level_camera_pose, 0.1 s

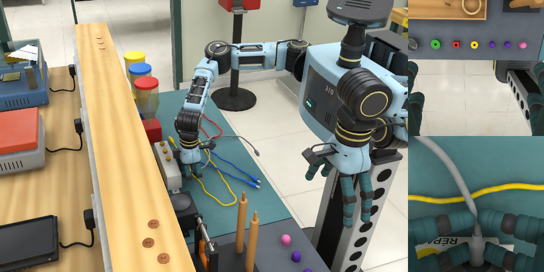R -45 871 1009, -2 100 -1, 33 0 -94, 0, tips 19 -8 107, 19 8 108, -19 12 107, -19 -11 107. L 259 524 557, 0 100 0, -31 0 95, 112, tips 19 66 131, 19 -66 131, -19 -66 131, -19 66 131. Base. Camera 1690, 0 57 82, 100 -1 0
R489718502498600499533500406000t500500500i500500500m500500500r500500500 L565631389500600500469500595112t500500500i500500500m500500500r500500500 B500500500

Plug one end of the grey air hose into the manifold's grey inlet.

Rt500515487i500479478m500479480r500521479
